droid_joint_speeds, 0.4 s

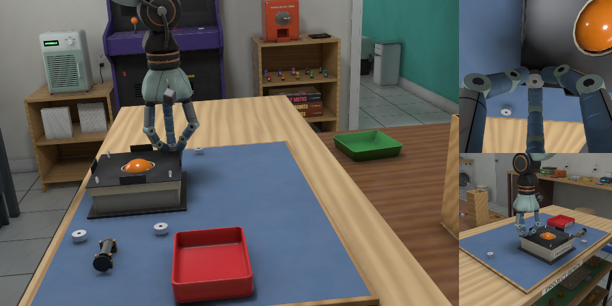R joints -10 30 91 -1 51 -146, 515 96 84, -1 1 -100, -92 40 1, 15, tips 0 -16 146, 13 8 146, -13 7 146. Torso joints 256. Base. Camera 583 -799 388, 4 94 -35, 100 -7 -6

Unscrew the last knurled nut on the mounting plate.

[0.00, 0.00, -0.01, 0.00, 0.00, -0.81, 1.00, 0.000, 0.000, 0.000, 0.002, -0.003, 0.000, 0.000, 0.000, 0.000, 0.000, 0.000, 0.000, 0.000]
